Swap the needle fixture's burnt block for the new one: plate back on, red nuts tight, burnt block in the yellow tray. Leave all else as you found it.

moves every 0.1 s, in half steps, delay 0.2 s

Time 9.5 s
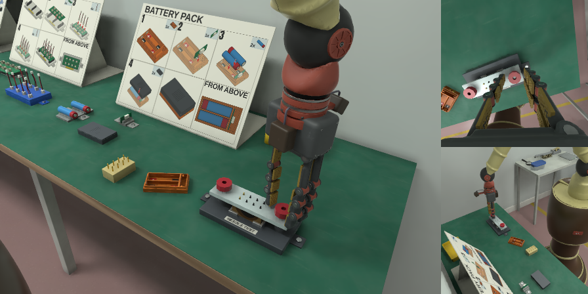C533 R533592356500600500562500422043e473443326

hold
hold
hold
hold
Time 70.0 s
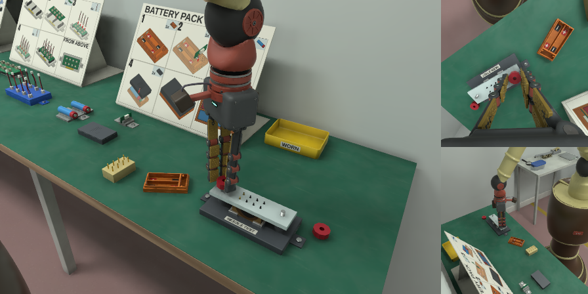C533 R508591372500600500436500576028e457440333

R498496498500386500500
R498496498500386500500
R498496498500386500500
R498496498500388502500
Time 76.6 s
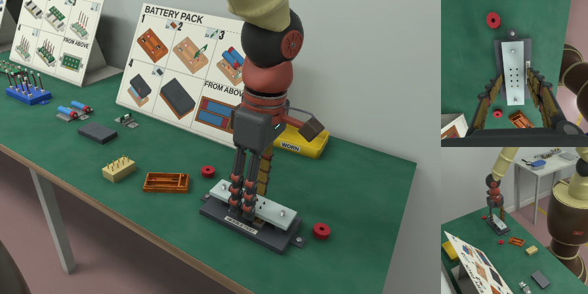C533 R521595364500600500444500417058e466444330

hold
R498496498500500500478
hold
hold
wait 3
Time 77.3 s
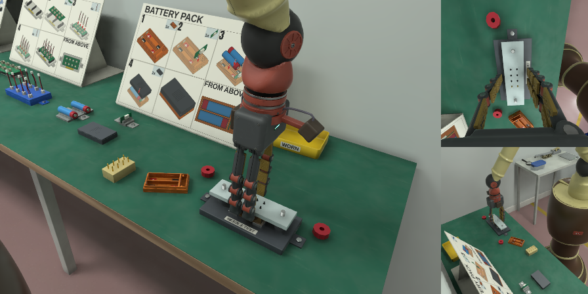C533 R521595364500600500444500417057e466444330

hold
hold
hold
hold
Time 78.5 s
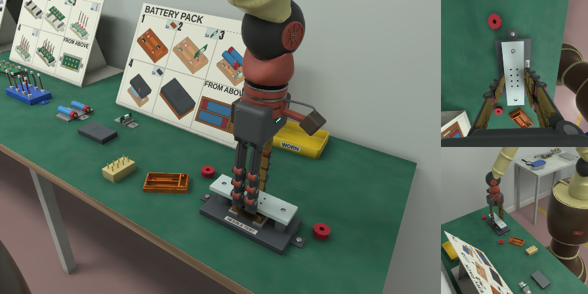C533 R521591364500600500444501417043e464441329

R519462537
R531474562
R538490579
R541502583500500500500
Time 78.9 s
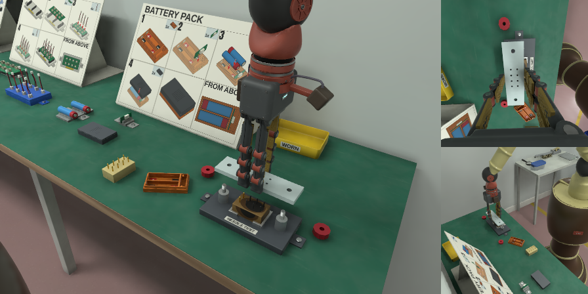C533 R525584372500600500444500417043e463440331

R533520566
R521540542
R507558517
R500568504
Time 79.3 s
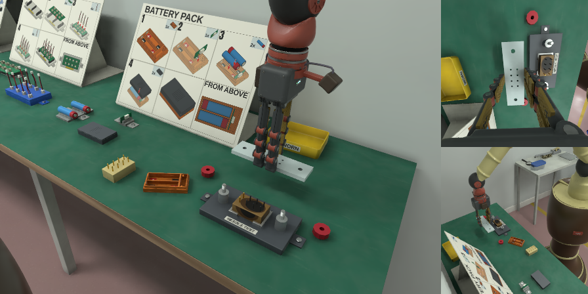C533 R532588387499600499444499417043e469449340

R498562498
R498548496
R500528496
R498514496
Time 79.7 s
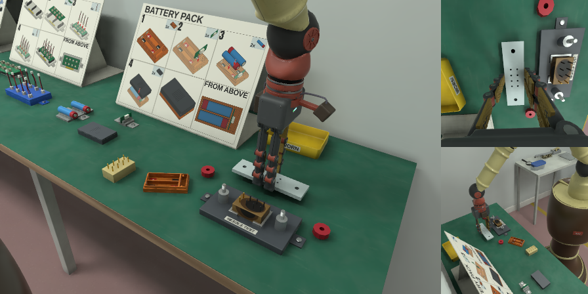C533 R532602388500600500444500417043e474457344

R498504496500500500515
hold
hold
hold
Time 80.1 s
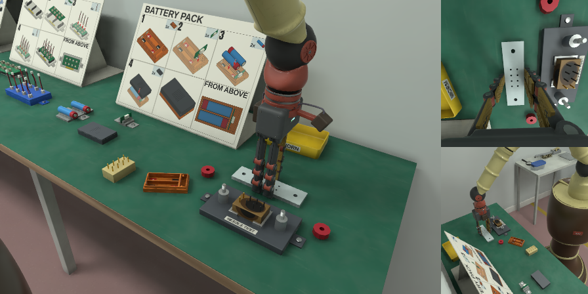C533 R532604387500600500444500417043e474459344

hold
hold
hold
hold
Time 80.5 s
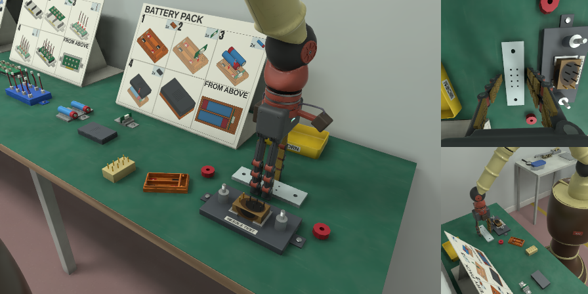C533 R532604387500600500444500417058e474459344

R498488498
R498474498
R500450498
R498430496
R495420490
R488424477500500500494
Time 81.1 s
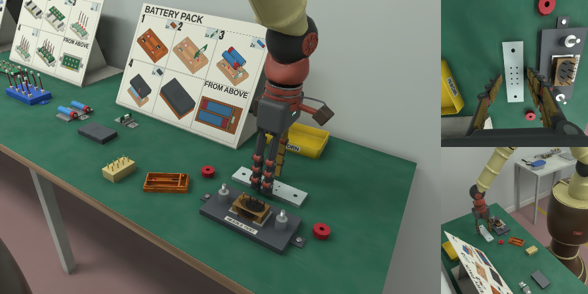C533 R532598388500600500444500417058e471453342

R476444450
R462470423
R457494409
R457510413
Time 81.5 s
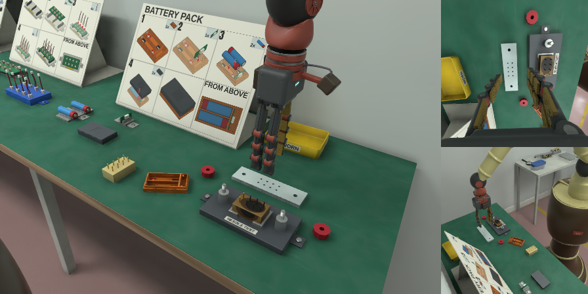C533 R529585380501600500444500417058e465443334

R469534438
R481552465
R493554487
R498546494
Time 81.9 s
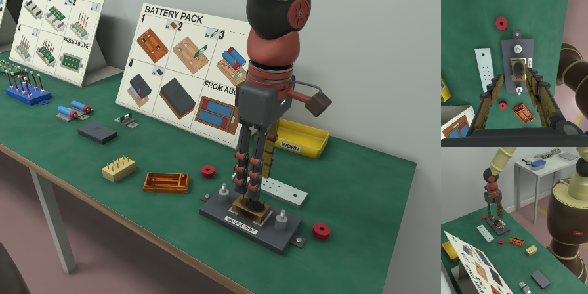C533 R521589365501600501444501417052e464442329

R498528496
R498514496
hold
R498498498
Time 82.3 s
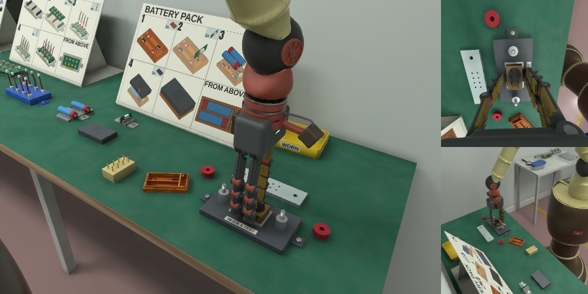C533 R521599364500600500444500417052e467446331

hold
hold
R498498498500500500477
hold
hold
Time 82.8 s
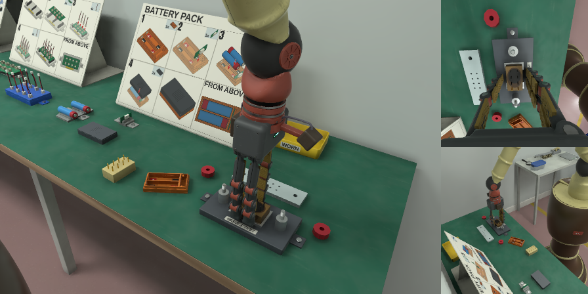C533 R521599364500600500444500417052e467446331

hold
hold
R500496498
hold
hold
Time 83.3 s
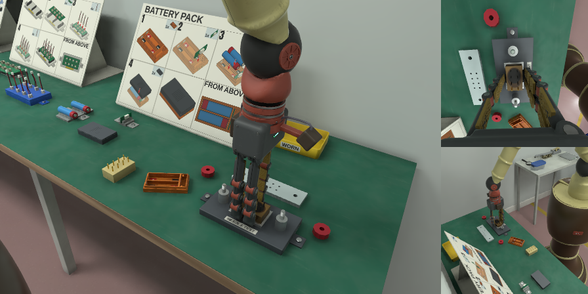C533 R521599364500600500444500417039e467446331

hold
R498496496502500500493
hold
R498492498
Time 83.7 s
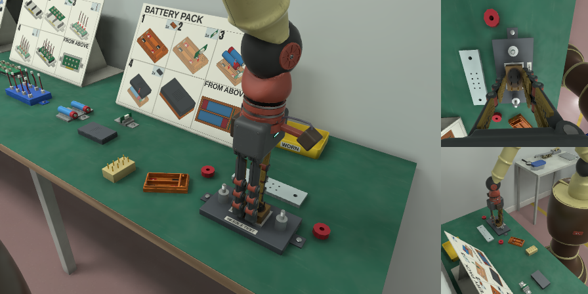C533 R521599364500600500444500417035e467446331

R500484498500502500500
R500466498500510500504
R500448498500518500500
R500430500500530500500
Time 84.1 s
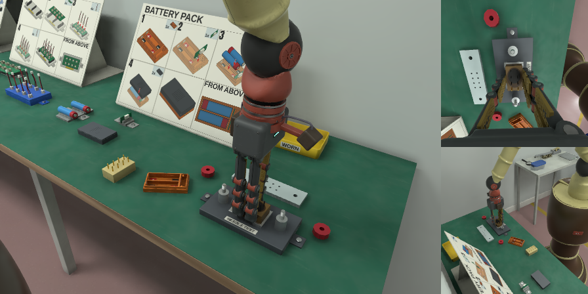C533 R521597364500600500443500418035e466444330

R503422508500540500500
R514432529500548500500
R526452554498550500500
R538476581498548502500
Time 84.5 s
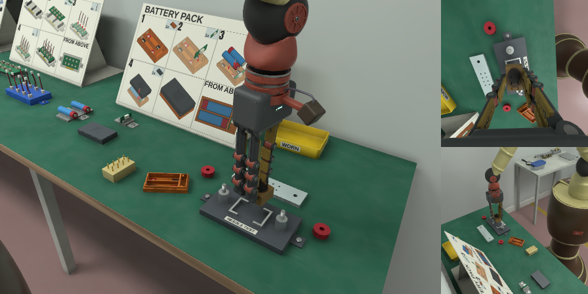C533 R521583366501600501425501434035e460437328

R548490599500548500500
R550496604502548500500
R548496607502548498500
R548494605502548498500
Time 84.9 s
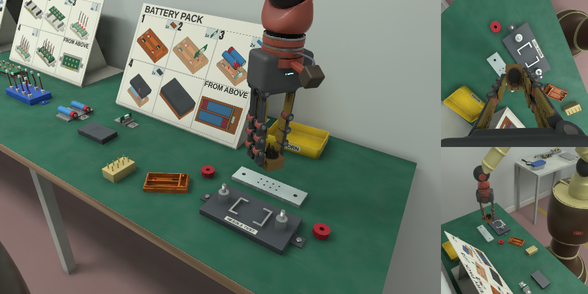C533 R530579384500600499406499465035e466444338

R548496607504550498500
R550496606504550498500
R550498604502548498500
R548500603502548498500
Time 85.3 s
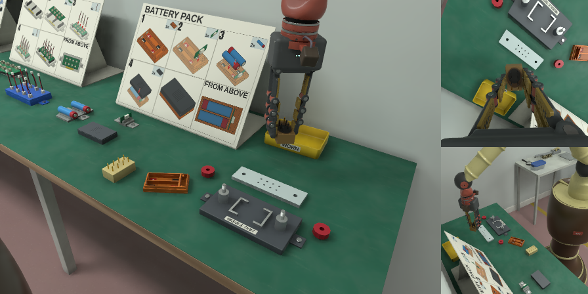C533 R541579407500600499400500501035e473458351

R541508593502548498500
R531522568504542498500
R519534541504534498500
R507532515504522498500
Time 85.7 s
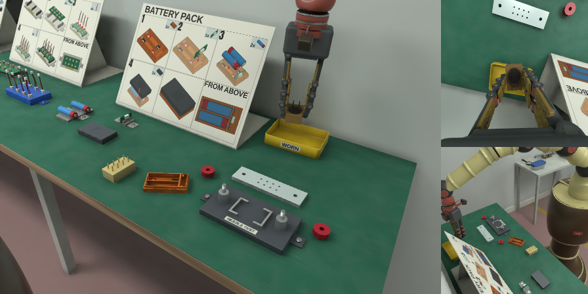C533 R551581428500600499406500535035e479476362

R500522500502512498500
R498508494
hold
hold
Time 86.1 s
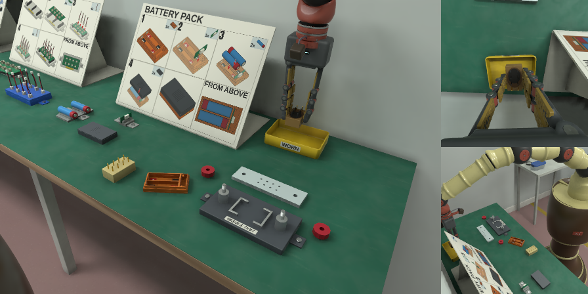C533 R552587432501600500413501548035e480481364

R502508498
R504520496
R508538495
R510546495
